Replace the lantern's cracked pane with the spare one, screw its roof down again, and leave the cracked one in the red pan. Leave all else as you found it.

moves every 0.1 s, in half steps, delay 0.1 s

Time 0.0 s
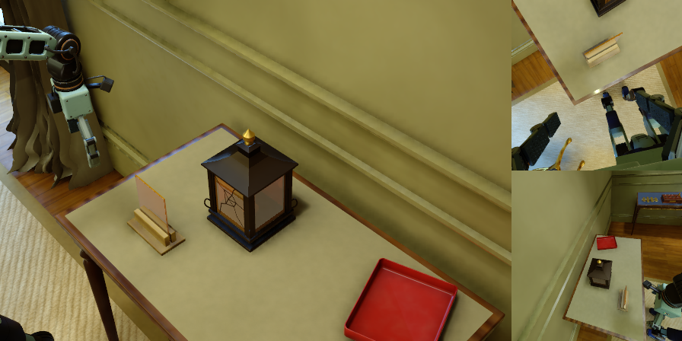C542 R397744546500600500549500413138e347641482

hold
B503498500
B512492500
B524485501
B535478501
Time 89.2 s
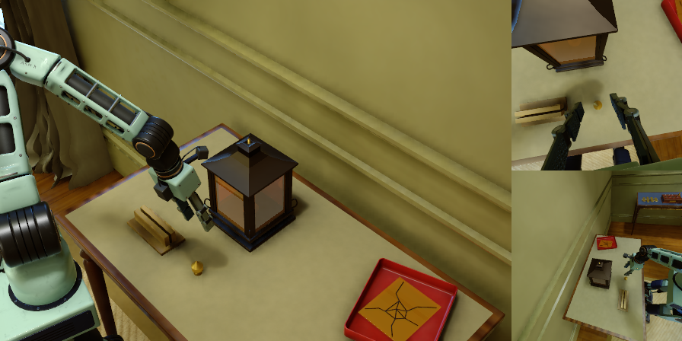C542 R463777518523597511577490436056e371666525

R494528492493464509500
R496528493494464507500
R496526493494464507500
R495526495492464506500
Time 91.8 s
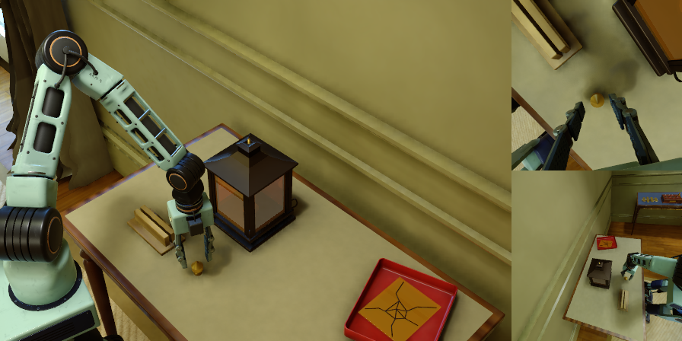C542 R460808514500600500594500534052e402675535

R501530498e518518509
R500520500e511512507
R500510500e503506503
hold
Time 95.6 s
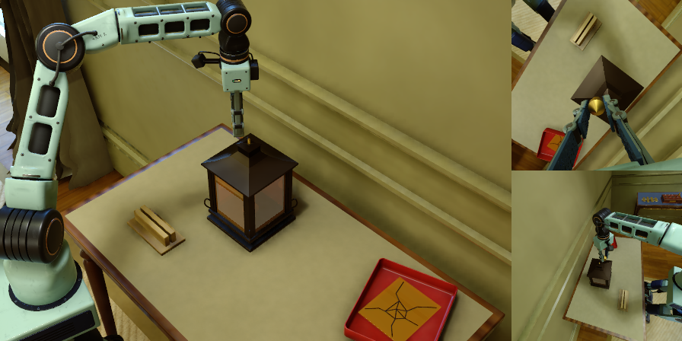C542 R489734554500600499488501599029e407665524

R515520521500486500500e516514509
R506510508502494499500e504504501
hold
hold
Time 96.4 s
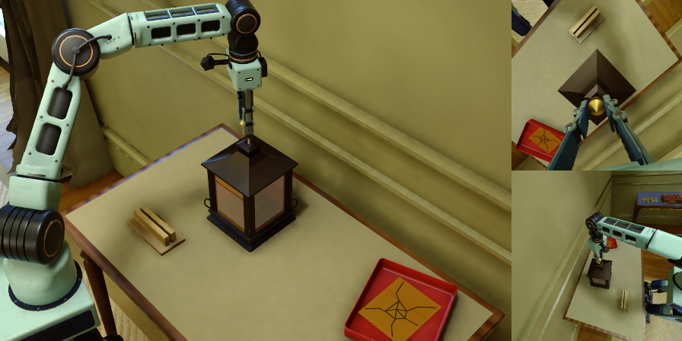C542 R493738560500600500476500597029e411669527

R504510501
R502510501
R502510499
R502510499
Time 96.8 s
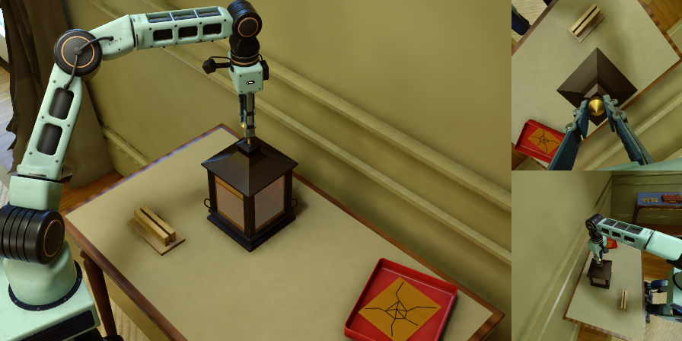C542 R494740560500600500476500597029e412670528

R504510501
R504510501
R502508501
R500508500
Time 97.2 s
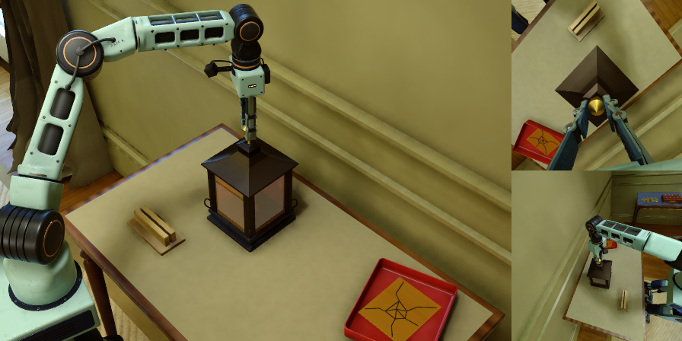C542 R495743560500600500476500597029e412671529

R500510500
R500510500
R500510500
R500510500
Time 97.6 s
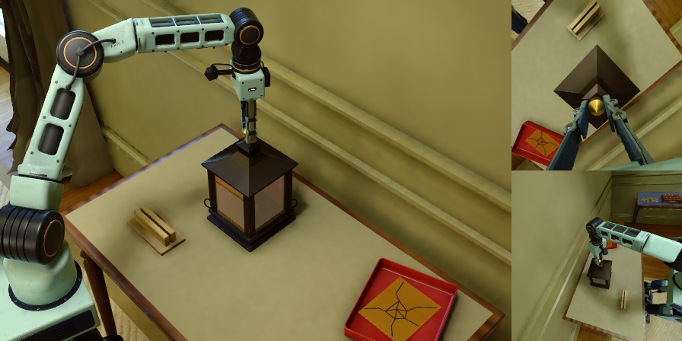C542 R495745560500600500476500597029e412672529

R500512500
R500510500
R500510500
R501510498
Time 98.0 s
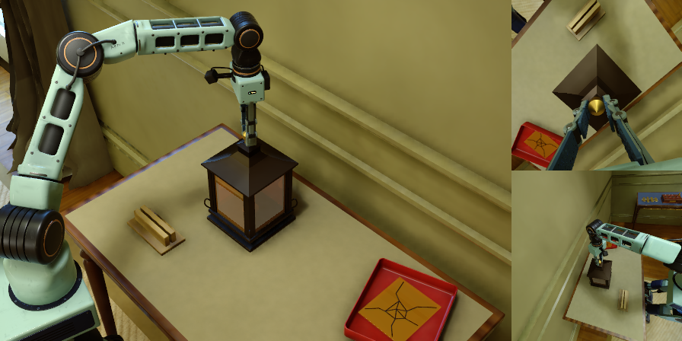C542 R494747560500600500476500597029e412672530

R500500500
hold
hold
hold
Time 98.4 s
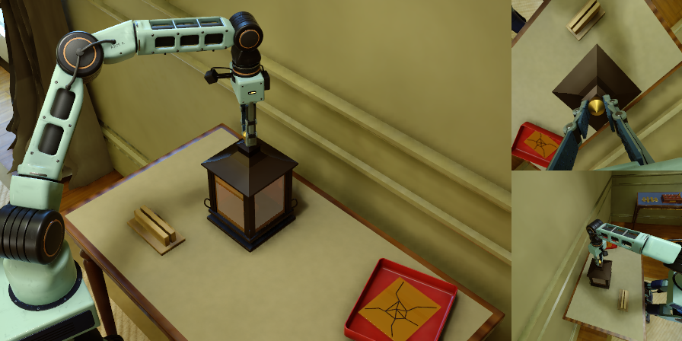C542 R494747560500600500476500597029e412672530

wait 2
R501500498500544500500
R501500498500590500500e493518517
R501500498500608500500
R500500500500606500500e495522519
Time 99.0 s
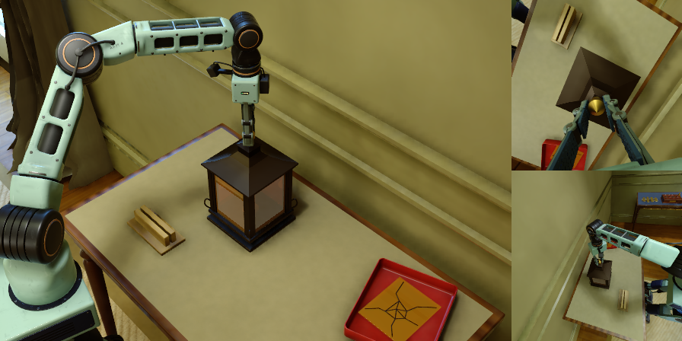C542 R494747560500600500518500598029e411674532

R500500500502608501500
R500500500502608501500
R500500500500610500500e496522515
R500500500500608500500
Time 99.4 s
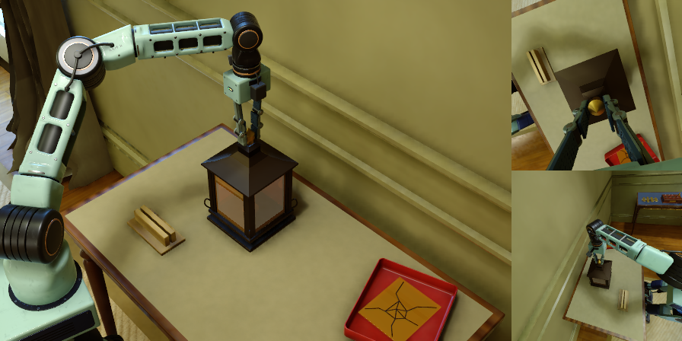C542 R494747560500600500584500555029e410680536

R500500500500608500500
R500500500500608500500e498522514
R500500500500610500500
R502500501500608500500
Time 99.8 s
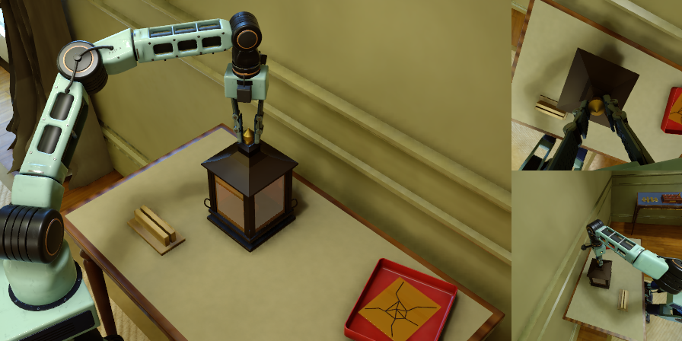C542 R494747560500600500597500476029e409685539

R502500501500608500500e501518511
R502500501500600500517
R502500501500558500500
R501502498500508500500
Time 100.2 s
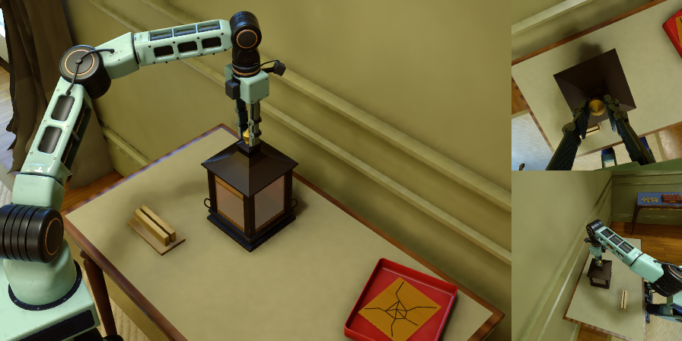C542 R495747560500600499555499417036e409689542

R501500498500454500500
R500500500500410500500
R500500500500392500500e500476485
R498500499500392500500
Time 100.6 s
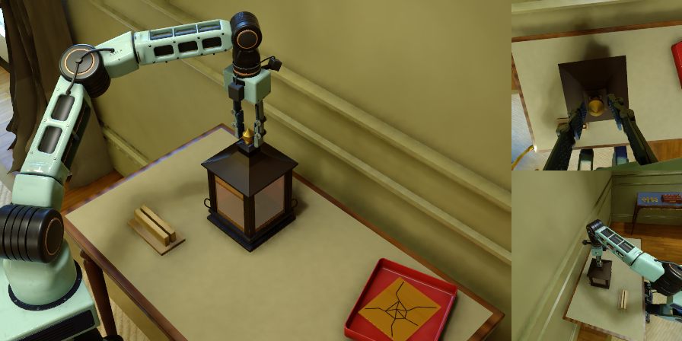C542 R495747560500600500585500447046e409688541

R500498500500390500500
R500500500500390500500e502476486
R502500501500390500500
R500498500501392498500e500474484
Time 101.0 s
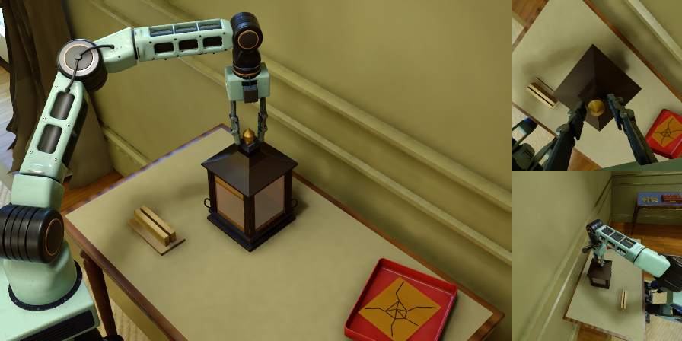C542 R495747560500600500596500527046e410683538

R500500500501392498500
R498500499498390499500e503476482
R500500500498392499500
R500498500500392500500e506476479
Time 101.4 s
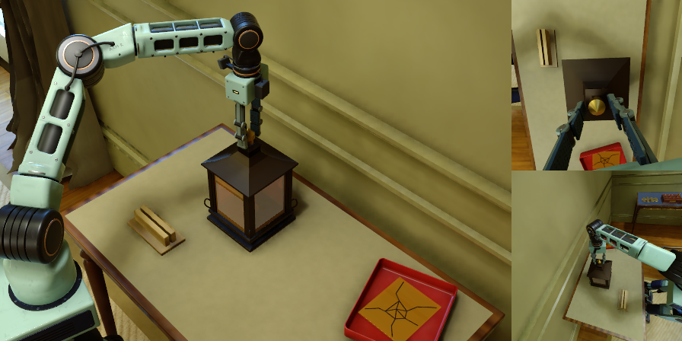C542 R494747560500600500545501589046e410678534

R500498500501392498500
R500498500501390498500e506476479
R499500502500390500500
R502500501500392500500e504494495
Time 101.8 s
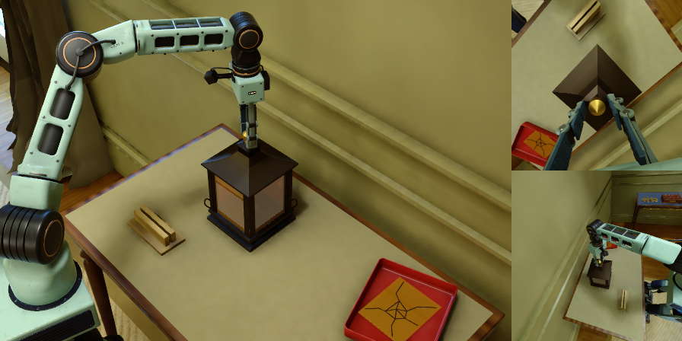C542 R494747560500600500456500590046e412672529

R500500500500390500500e496504505
R498500499498392499500
R500500500499392498500e499498498
R502500499501390498500e501498498
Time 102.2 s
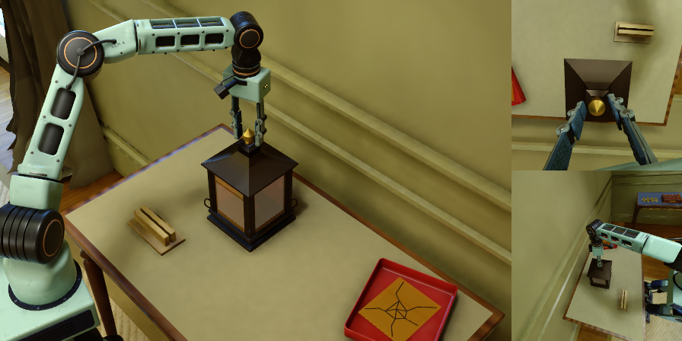C542 R494747560500600499408500538046e412672529

R500500500500390500500e500502500
R500500500500390500500e501502502
R500500500500390500500
R500500500498390499500e499502502
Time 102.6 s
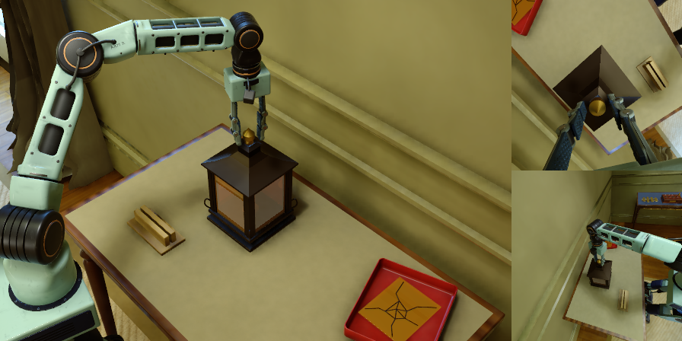C542 R495747560500600500409500458046e412672529

R500500500498392499500
R498502501500390500500
R501498498500390500500
R501498498498398499473e504494493
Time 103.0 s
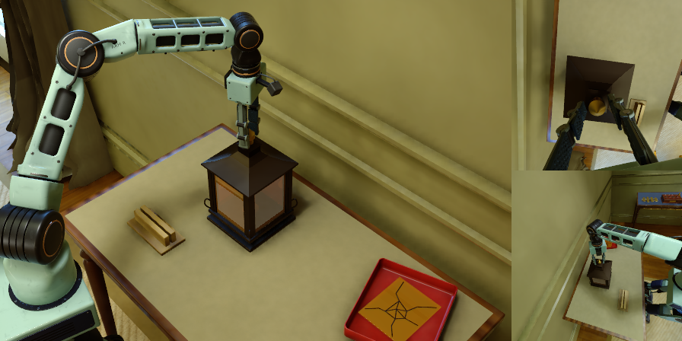C542 R494747560500600500470500405046e412671528

R501500502500434500500
R499502502500474500500
R501502498500492500500
hold
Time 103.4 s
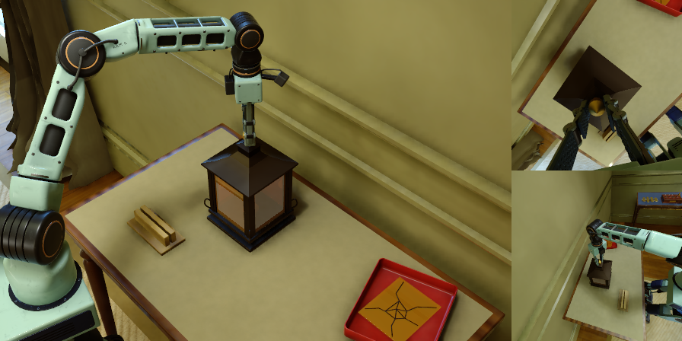C542 R494747560500600500511500401029e413670527

hold
R500502500500548500500
R500502500500594500500
R500502500500610500500
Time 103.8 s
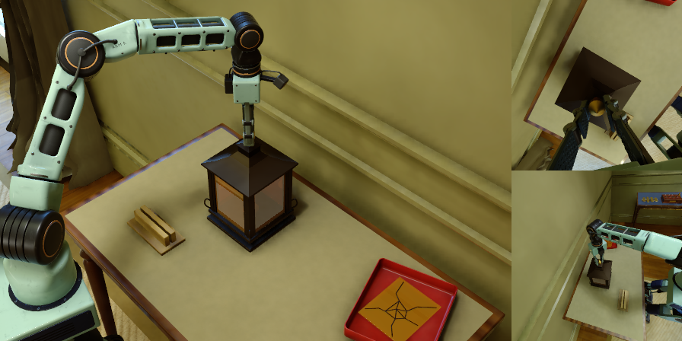C542 R494747560500600500478500402028e412672529

R500502500500612500500
R500502500500612500500e493520519
R500502500500612500500
R500502500502612501500
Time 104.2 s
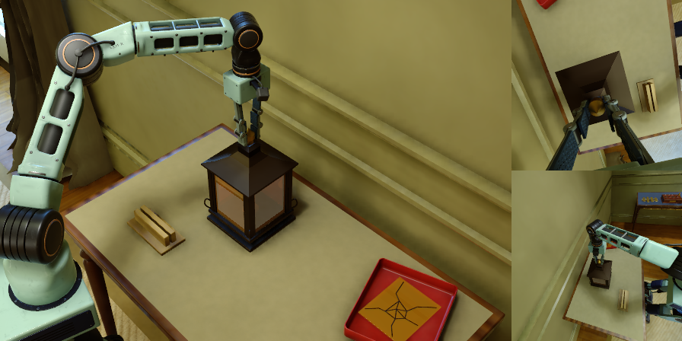C542 R494747560500600500418500443028e411675532

R500502500500610500500
R500502500500610500500e495522517
R502502501500612500500
R502502501500610500500
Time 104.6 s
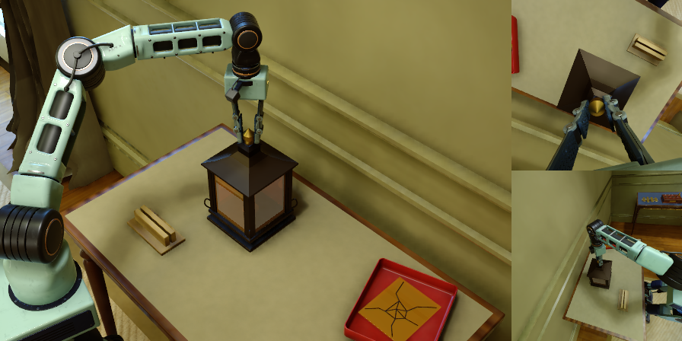C542 R494747560500600500403500523028e409680536

R502502501500610500500
R502502501500610500500
R502502501500610500500e501520511
R502502501500610500500
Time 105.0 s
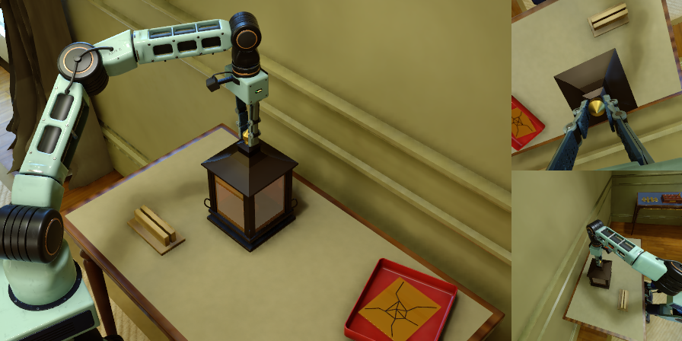C542 R494747560500600500451501587028e409686540

R502502499502612501500
R502502499502610501500
R502502499500610500500
R502502499500612500500e505512505
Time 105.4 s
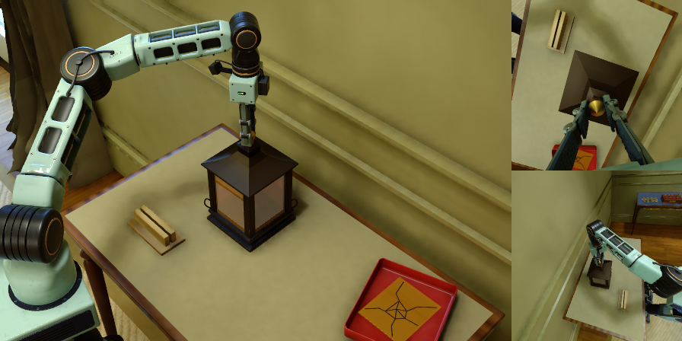C542 R494747560500600500531500595028e409691542

R502502499500612500500e501496498
R502502499500612500500
R503502497500610500500e500500500
R501502496500610500500e499494498
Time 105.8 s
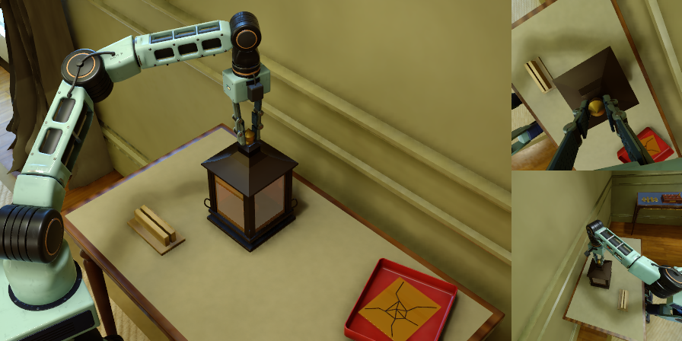C542 R494747560500600500592500540028e409692543

R501502496500612500500
R501502496500612500500e499498498
R501502496500610500500
R501502496500612500500e499508504
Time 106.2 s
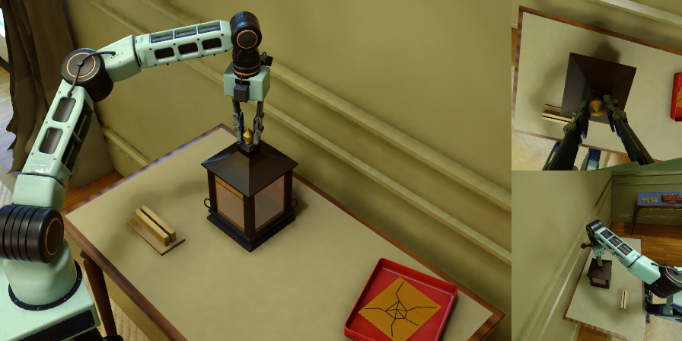C542 R494747560500600500591500459028e409692543

R501502498500604500518
R501502498500562500500
R501502498500508500500
R500500500500452500500
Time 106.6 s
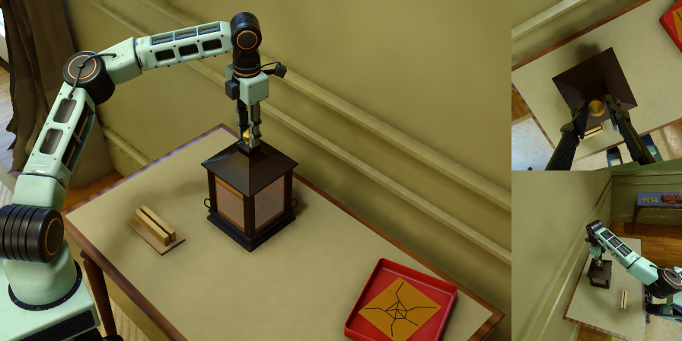C542 R495747560500600500554500416041e410694544

R500498500500412500500
R500498500500394500500
R500500500500390500500e497476489
R500500500500388500500
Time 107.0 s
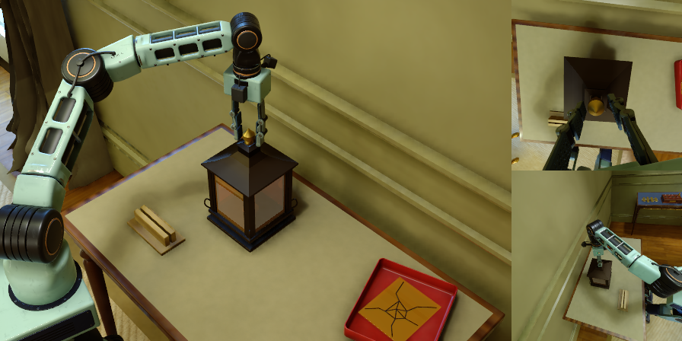C542 R495747560500600500594500465047e410692543

R500498500500388500500
R500500500501390498500
R500500500501392498500e497474487
R500500500498392499500
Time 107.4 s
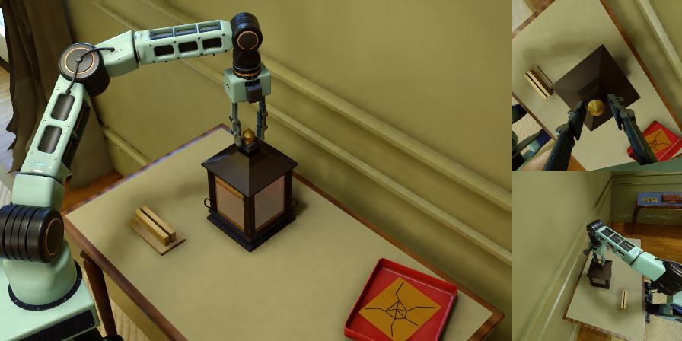C542 R495747560500600500584500555047e409685540

R500498500498390499500
R500500500500390500500e501474482
R500498500500392500500
R501498498501392498500
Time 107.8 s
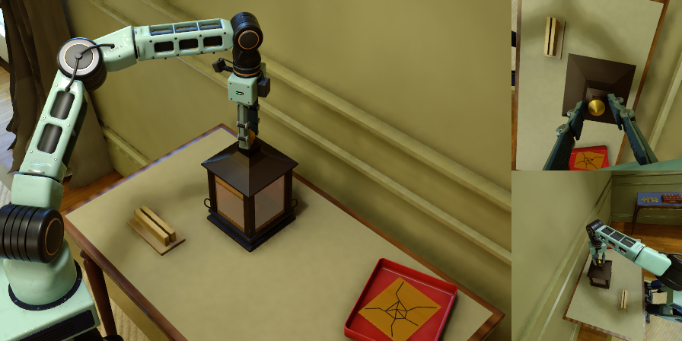C542 R495747560500600500517500599047e410680536

R499500502501390498500e501476482
R499500502500392500500
R500500500498390499500e505476481
R501500498501392498500
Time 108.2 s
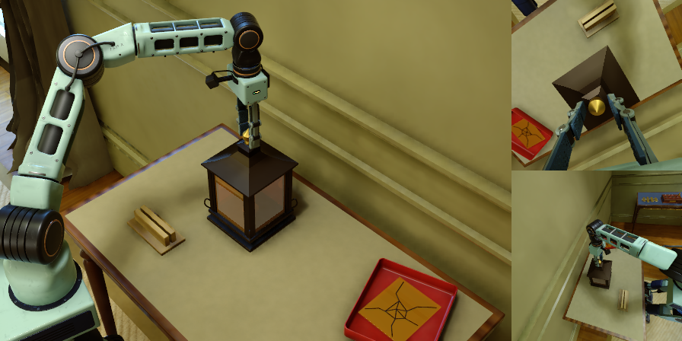C542 R495747560500600500447500585047e411677533

R500498500500392500500
R500500500500390500500
R500500500500392500500
R500500500500392500500e498500499
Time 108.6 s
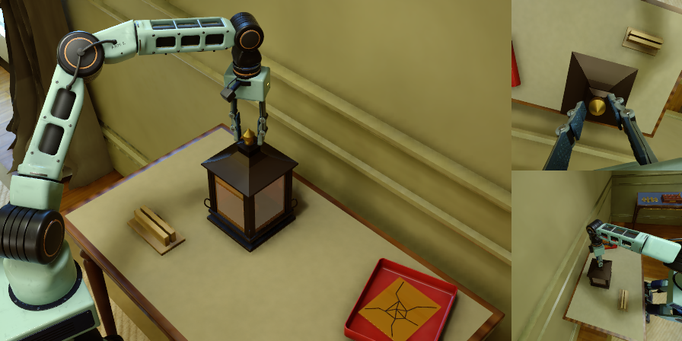C542 R495747560500600500402500518047e412672530

R500498500501390498500
R499500502498390499500e498502501
R501500498498390499500
R500502500500390500500e499502502
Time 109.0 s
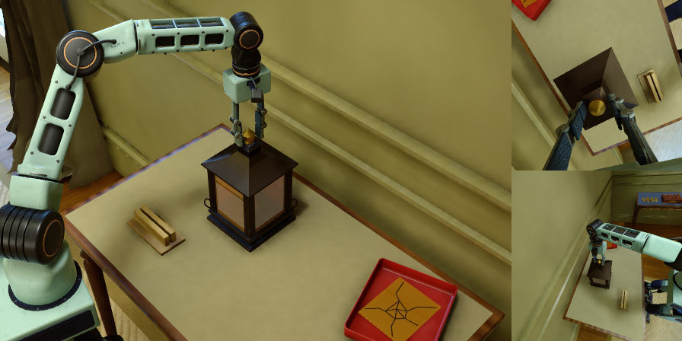C542 R494747560500600499420500440047e412672529

R500500500500390500500
R500500500500392500500
R500498500500396500473
R500500500500432500500
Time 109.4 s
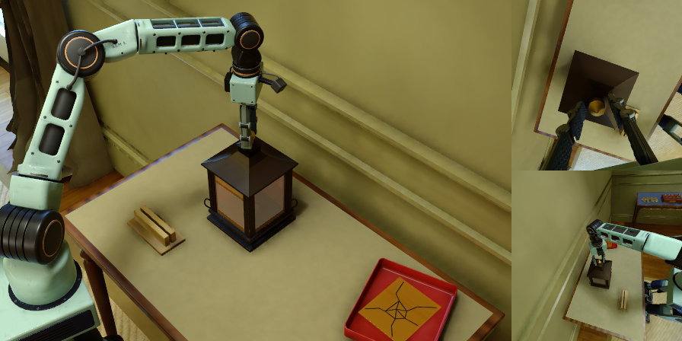C542 R495747560500600500489500401047e413671528

R500502500500474500500e505492491
R500502500498494499500
hold
R500500500500500500500
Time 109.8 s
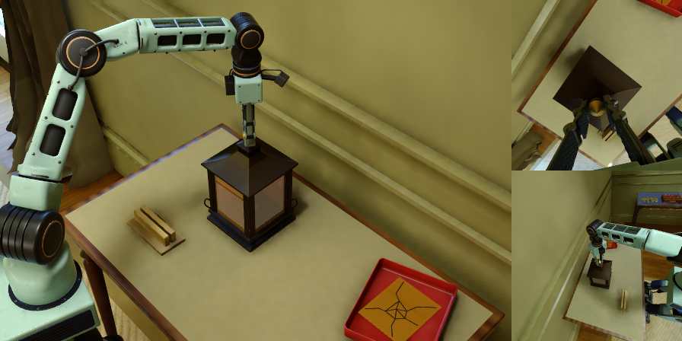C542 R494747560500600500511500401028e414669526

hold
R501500498500508500500
R501500498500546500500
R501500498500588500500
R500500500500606500500e491518518
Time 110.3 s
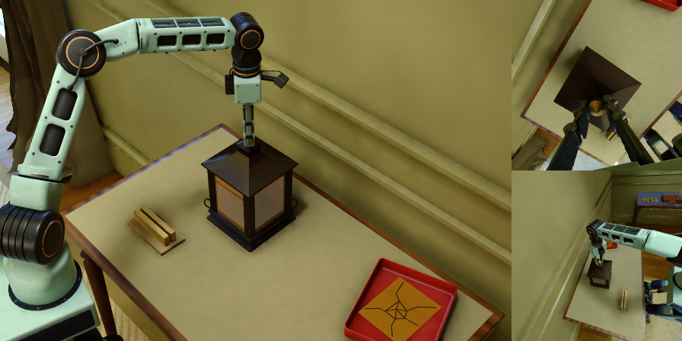C542 R494747560500600500496500400028e413670527

R500500500500612500500
R500502500500610500500
R500502500500612500500e493522519
R500502500500612500500
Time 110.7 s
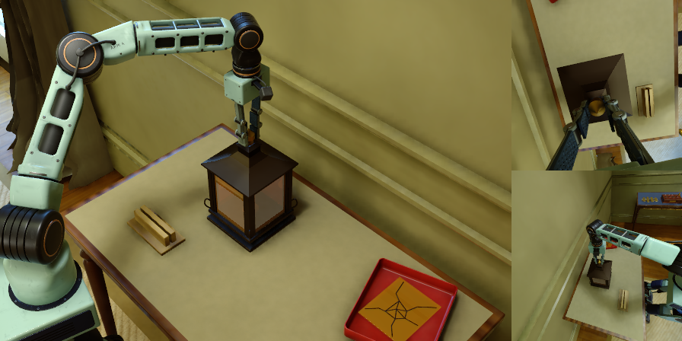C542 R494747560500600500425500434028e411674532

R500502500500610500500
R500502500500610500500
R502502501500608500500e496520515
R502502501500610500500
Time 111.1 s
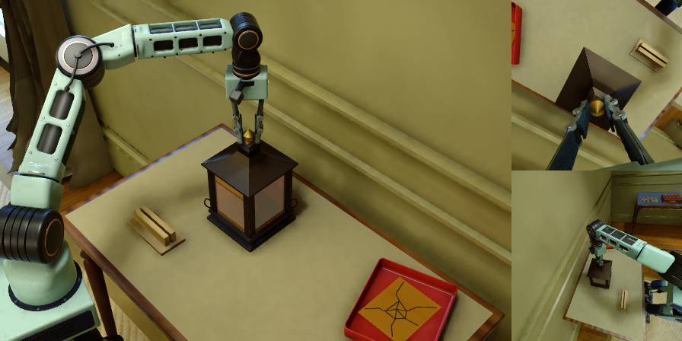C542 R494747560500600500401500512028e410680536

R502502501500612500500
R502502501500612500500
R502502501500612500500
R502502501500612500500e501520511
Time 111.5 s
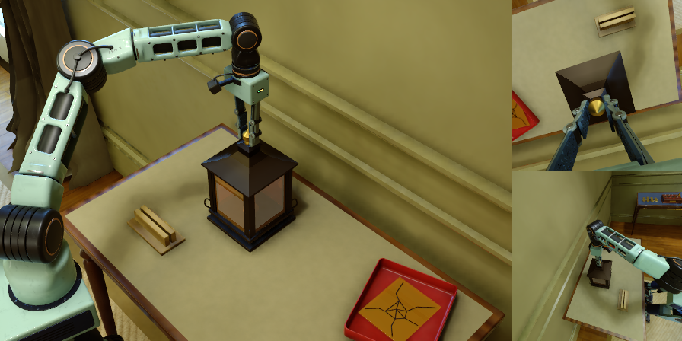C542 R494747560500600500451500587028e409686540

R502502499500610500500
R502502499502610501500
R502502499502610501500
R502502499500610500500
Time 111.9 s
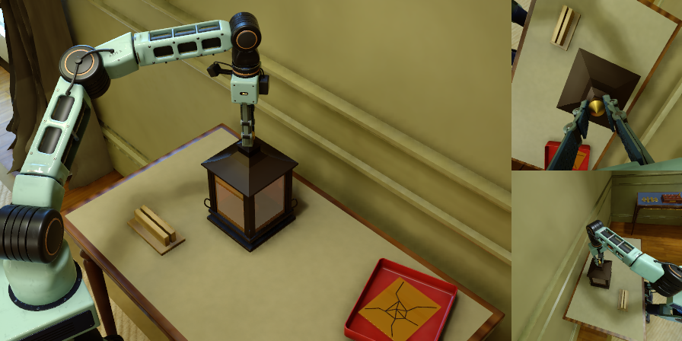C542 R494747560500600500522500598028e409689542

R502502499500610500500e500512506
R502502499500612500500e501496498
R503502497500610500500
R503502497500610500500e500502500
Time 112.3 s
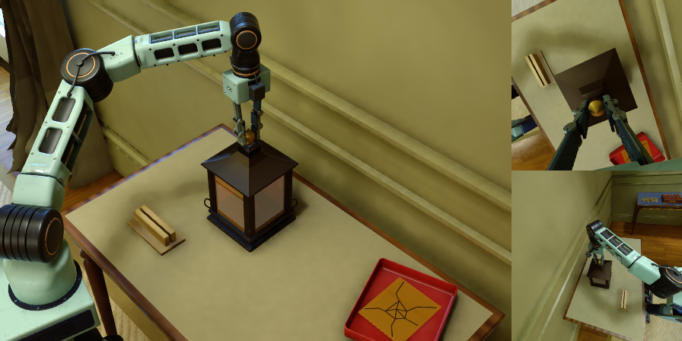C542 R494747560500600500587500549028e409692543

R501502496500612500500e499494498
R501502496500610500500
R501500496500612500500e498498499
R501500498500614500500e499496498
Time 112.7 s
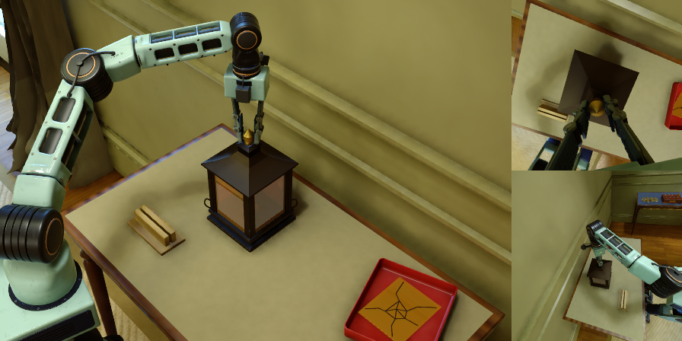C542 R494747560500600500595500469028e409692543

R501500498500604500518
R501500498500562500500
R501500498500508500500
R499500498500452500500
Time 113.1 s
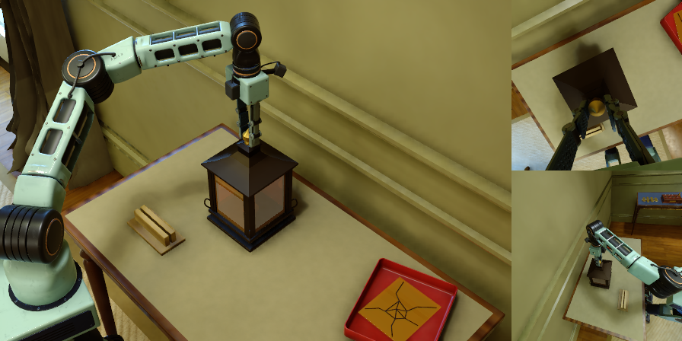C542 R495747560500600500554499416036e409693543

R500500500500412500500
R500500500500392500500e499476489
R500500500500392500500
R500500500500390500500
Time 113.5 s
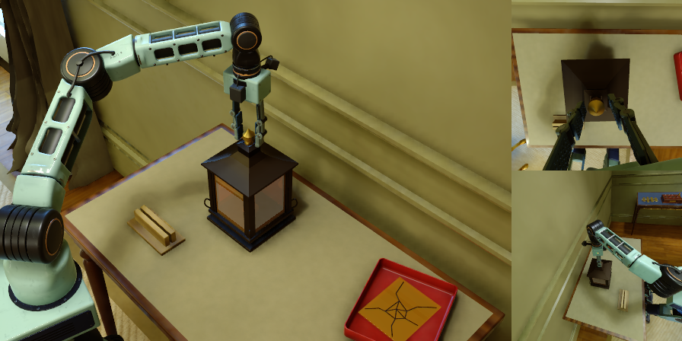C542 R495747560500600500590500456047e409690542

R500500500498392499500e499478487
R500500500498390499500
R500498500501390498500
R500500500500392500500
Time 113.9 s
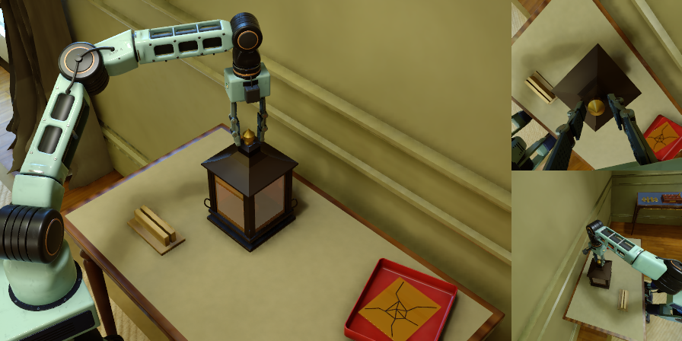C542 R495747560500600499589500546047e409684539

R500500500500392500500e502474484
R502500501500392500500
R500498500501390498500e503474482
R499500502501390498500
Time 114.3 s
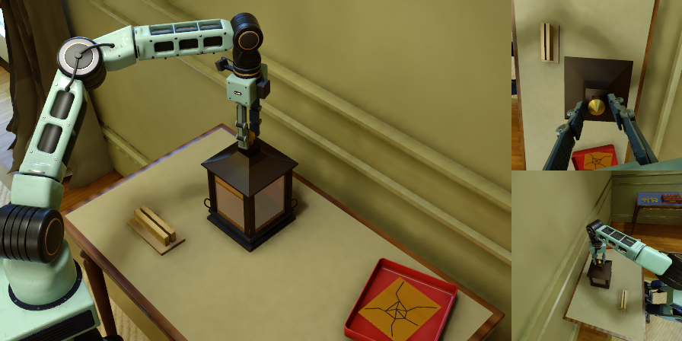C542 R495747560500600500526500596047e410679535

R500498500500392500500e503476480
R500500500498392499500
R500500500500392500500e506476479
R500500500500392500500
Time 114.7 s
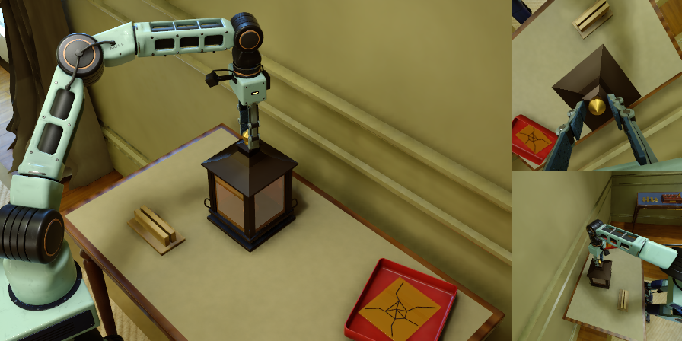C542 R495747560500600500455500589047e411675532

R501498498501392498500
R500500500501392498500e500492492
R500500500500390500500e499504502
R500500500498390499500
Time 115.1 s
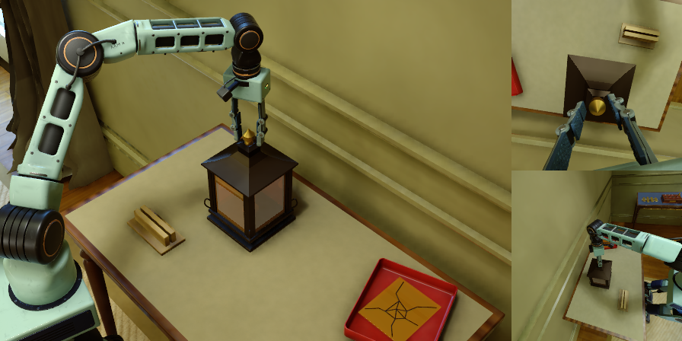C542 R494747560500600500402500518047e412672529

R499500502498390499500e500500500
R500500500500390500500
R500500500500390500500e500500500
R501498498500392500500e497504503
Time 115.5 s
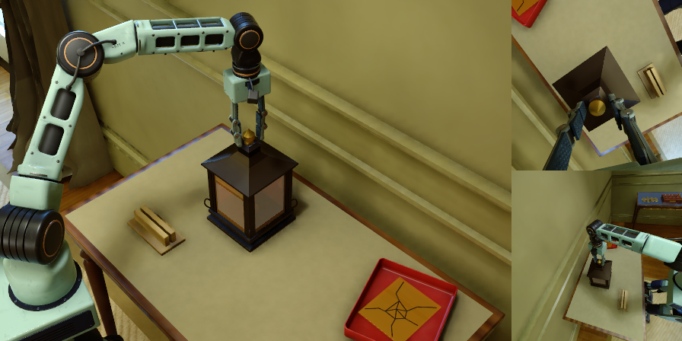C542 R494747560500600500415500448047e412672529

R498500501500390500500
R500500500498392499500
R502500499498398499473
R500502500500432500500
